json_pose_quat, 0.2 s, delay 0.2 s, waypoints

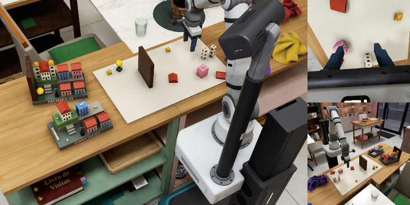R 539 -105 158, -1 0 -100, 99 -15 -1, 64. Base. Camera -591 812 1437, 54 -36 -76, -50 -86 5
{"arm": {"position": [0.539, -0.105, 0.158], "rotation": [0.003, -0.759, -0.651, 0.002], "gripper": 0.064}, "base": [0.000, 0.000, 0.000]}

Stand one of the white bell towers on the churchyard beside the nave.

{"arm": {"position": [0.550, -0.213, 0.109], "rotation": [0.000, -0.768, -0.641, -0.001], "gripper": 0.063}, "base": [0.000, 0.000, 0.001]}
